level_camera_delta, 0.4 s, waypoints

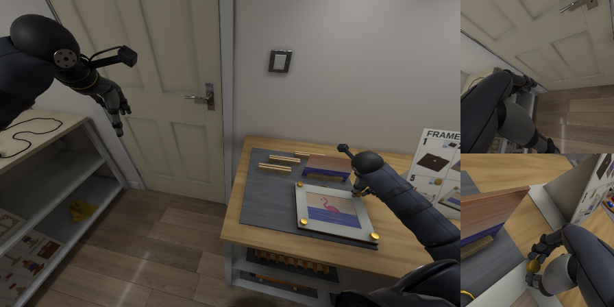R 484 540 385, 0 100 0, 97 0 25, 19, tips 14 29 125, 24 61 126, 7 63 125, -10 43 56, -22 41 51. L -294 246 413, 0 100 0, 29 0 -96, 96, tips 15 12 123, 21 -106 124, 4 -106 125, -13 -107 122, -28 -104 102. Base. Camera 587, 0 66 75, 100 0 0

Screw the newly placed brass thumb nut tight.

R499500500500411501513t501495500i500509500m500507501r500499505l501497505 L500500500 B500500500
